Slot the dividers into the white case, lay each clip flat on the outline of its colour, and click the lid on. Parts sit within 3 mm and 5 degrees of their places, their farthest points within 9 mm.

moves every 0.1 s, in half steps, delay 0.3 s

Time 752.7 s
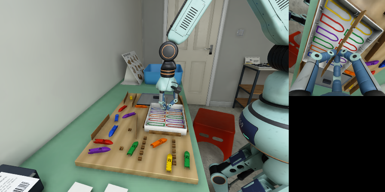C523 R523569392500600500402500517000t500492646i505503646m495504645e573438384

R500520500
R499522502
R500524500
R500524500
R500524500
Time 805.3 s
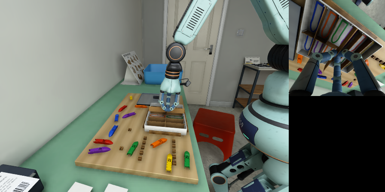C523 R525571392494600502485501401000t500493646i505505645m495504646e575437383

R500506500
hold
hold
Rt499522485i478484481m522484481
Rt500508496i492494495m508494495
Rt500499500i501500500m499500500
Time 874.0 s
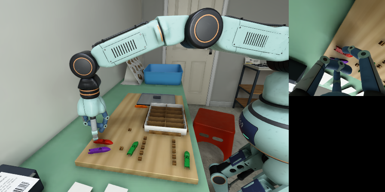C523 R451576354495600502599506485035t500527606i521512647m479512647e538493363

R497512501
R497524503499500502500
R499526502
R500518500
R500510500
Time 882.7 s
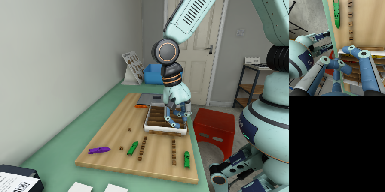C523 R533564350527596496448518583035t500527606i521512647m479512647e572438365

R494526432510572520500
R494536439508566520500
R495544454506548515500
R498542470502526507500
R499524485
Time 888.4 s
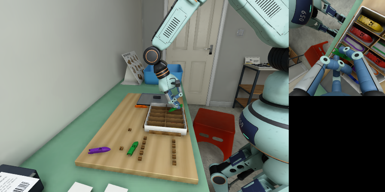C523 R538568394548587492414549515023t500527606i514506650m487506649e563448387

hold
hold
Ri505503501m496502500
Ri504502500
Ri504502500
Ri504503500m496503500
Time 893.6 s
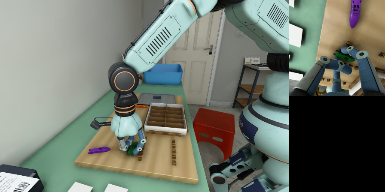C523 R485581338500600501535499594029t500527606i518511648m483510648e550466356

Ri494497499m506496498
Ri493497498m507496498
Ri492498498m507497498
hold
Ri493499498m507499498
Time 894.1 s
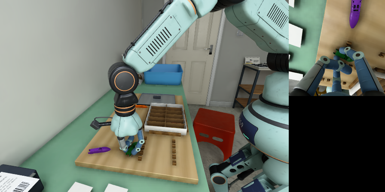C523 R485581338500600501535499594023t500527606i514507649m486507649e550466356

R500498500
R500482500
R502460501498496499500
R506438506498476495500
R509428516498456489500
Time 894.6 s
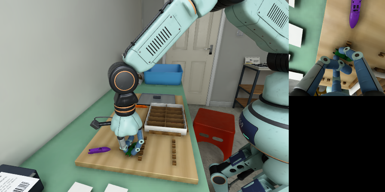C523 R485580338500600501535499594022t500527606i514506649m486506649e550465357

R516434529495444484500
R524446540491436482500
R532462549487432483500
R538476555487432483500
R541488559485432482500
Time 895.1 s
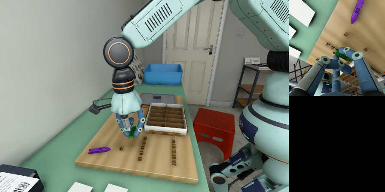C523 R489563344511599498495502600022t500527606i514506649m486506649e555457361

R542496561482432483500
R541500560480434485500
R541502560478434484500
R542504561474434483500
R541506560474436485500
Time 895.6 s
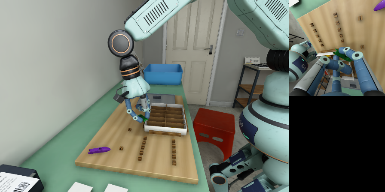C523 R500559359528596495439522576022t500527606i514506649m486506649e556454370

R540510562471440486500
R539516558472448488500
R532520547482464492500
R524522534492482497500
R512514515498494499500
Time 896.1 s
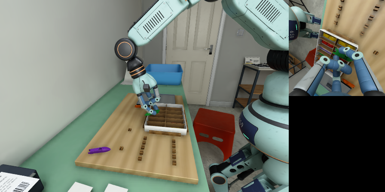C523 R512561376544589492414545524022t500527606i514506649m486506649e555456378

R503504503
hold
R500500500
R500504500
R497520501498494499500
R497538501494490498500
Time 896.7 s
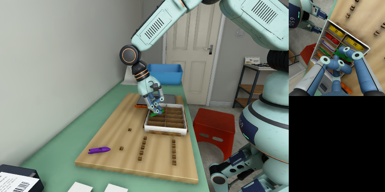C523 R515564380547588492413547515022t500527606i514506649m486506649e554457380

R498540499495492496500
R500530500
R500514500
R500504500
hold
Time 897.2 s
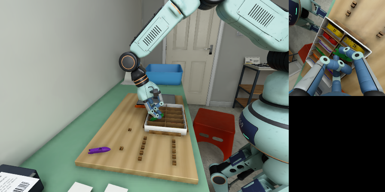C523 R515571380549587492414549509022t500527606i514506649m486506649e551462381

hold
Ri504502500m496502500
hold
Ri504502500m496502500
Ri504503500m496503500
Ri504503499m496503499
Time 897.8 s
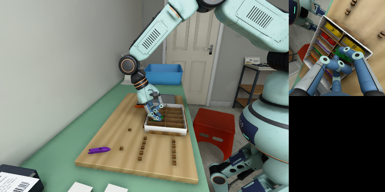C523 R515572380549587492413549509025t500527606i516507649m484507649e550463381

Ri504503499m497504499
Ri504503499m497504499
Ri502502499
Rm499501499
Ri500501499m500500499
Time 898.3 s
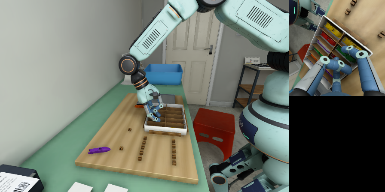C523 R515572380549587492413549509034t500527606i521511648m480511648e550463381

Rm500500499
hold
R500498500
R498480499
R493462496504504501500
R472462482511522504500
R450470468521540507500
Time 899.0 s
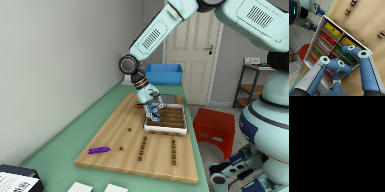C523 R515571380549587492413549509036t500527606i522513647m479512647e551462380

R443482463527554507500
R445492464529562508500
R447496465528564510500
R448498465528566512500
R447500465526566511500
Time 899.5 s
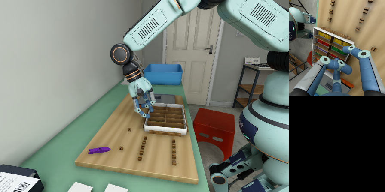C523 R502564373540591493423538551036t500527606i522513647m479512647e551461376

R446500467523568512500
R446500467521568512500
R447498465520568511500
R447500465517570512500
R447500465514568513500
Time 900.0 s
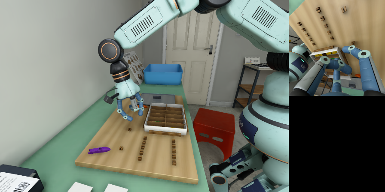C523 R487564363526596495468514594035t500527606i522513647m479512647e548466371

R446498467513570513500
R447500465511572512500
R447504465511572512500
R447508465508572513500
R447512465506572515500
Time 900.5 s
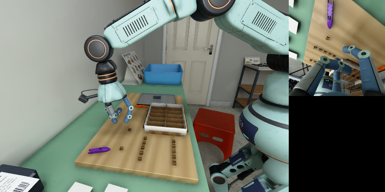C523 R472564354512599496532500595036t500527606i522513647m479512647e545472366

R450516468504570514500
R450530468500568513500
R452540469498562512500
R464542477499540508500
R477536486501516504500
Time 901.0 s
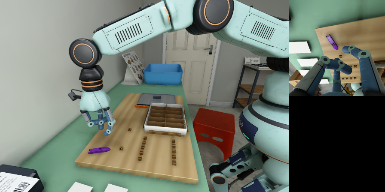C523 R459567345499600498580502560036t500527606i522513647m479512647e542481361

R489522494499506502500
R496508499499502502500
hold
hold
R500512500
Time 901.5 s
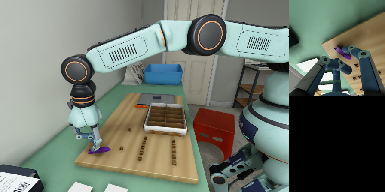C523 R451576341494600498592507538036t500527606i522513647m479512647e539495358

R500524500501498498500
R502526501
R502522501
R500510500
hold
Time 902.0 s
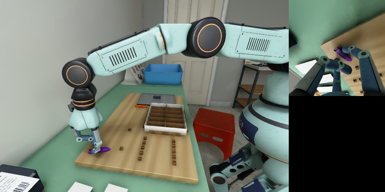C523 R452579341494600498592506539036t500527606i522513647m479512647e539497357

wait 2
Ri496498501m504498501
hold
Ri496498501m504498501
Ri496497501m504497501
Ri496497500m504497500
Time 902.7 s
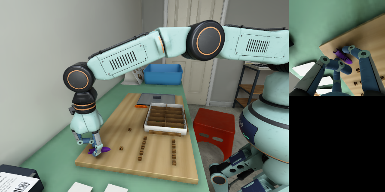C523 R452581341494600498592506539035t500527606i521512647m479512647e538499357

Ri496497500m504497500
Ri494497499m506497499
Ri494497499m506497499
hold
Ri493499499m507498498
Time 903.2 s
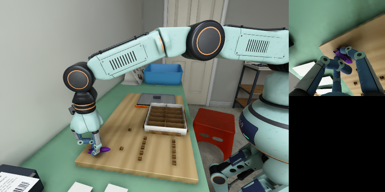C523 R452581341494600498592506539026t500527606i515508649m485508649e538499357

Ri492500499
hold
R500498500
R500480500m507499498
R502456501500496500500
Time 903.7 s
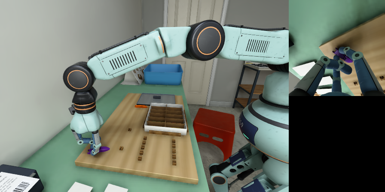C523 R452581341494600498592506539023t500527606i514507650m486507649e538499357

R511430506499480496500
R525420513499462491500
R542426525498446487500
R560446533499434485500
R571470539494430485500
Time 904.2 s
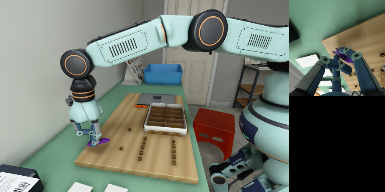C523 R454567342497600497585504552023t500527606i514507650m486507650e540489359

R577486541493428485500
R578494544491428484500
R578498544489428483500
R578502544484428484500
R578502544482430483500
